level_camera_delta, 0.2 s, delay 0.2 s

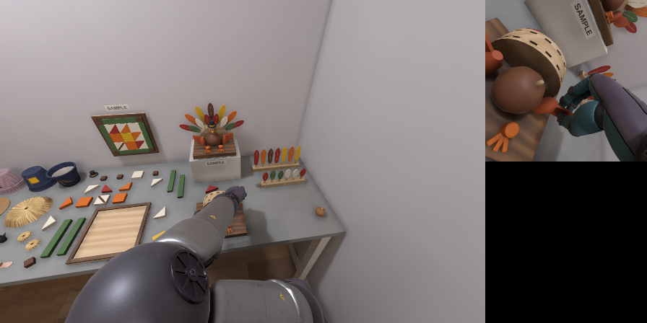R -16 600 439, 34 93 16, -18 -10 98, 1, tips 15 38 124, 24 53 125, 6 53 125, -10 43 56, -22 42 51. Base. Head -20 40. Camera 681, 0 64 77, 100 0 0

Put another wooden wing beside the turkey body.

R501511499500500500499t501510497i499495498m500496498r500499500l500500500 B500500500 E501500
